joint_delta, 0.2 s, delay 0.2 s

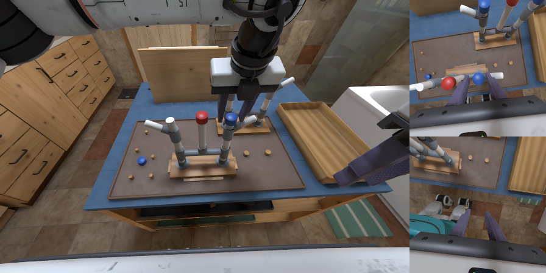R joints 122 78 -82 139 -54 110 -113, 241 -288 304, 0 0 -100, 2 -100 0, 45. L joints 114 -2 -92 85 -81 88 -92, 439 -87 281, 26 0 -97, 2 -100 1, 50. Torso joints 349. Base. Head -2 50. Camera 147 -2 544, 64 -2 -77, -3 -100 0

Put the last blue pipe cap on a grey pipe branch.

R500497499499500499501500 L531521517474534528452509
